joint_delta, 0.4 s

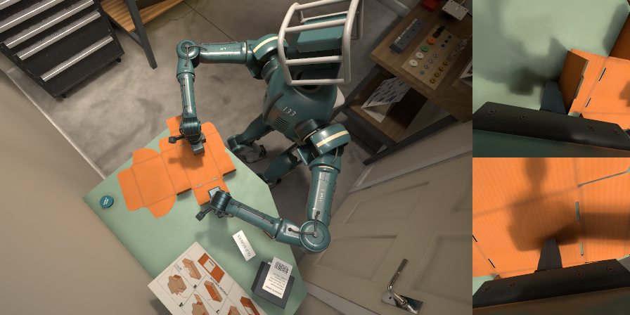R joints 90 25 -98 98 90 -79 74, 445 -47 15, 1 6 -100, -2 -100 -6, 0. L joints 100 50 -111 103 99 -68 49, 457 202 15, 1 -16 -99, -3 -99 16, 0. Torso joints 287. Base. Camera 517 336 981, -22 -27 -94, -90 43 8

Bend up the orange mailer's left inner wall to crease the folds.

R487498492493491513497501 L512462485501482493543501 B500500500
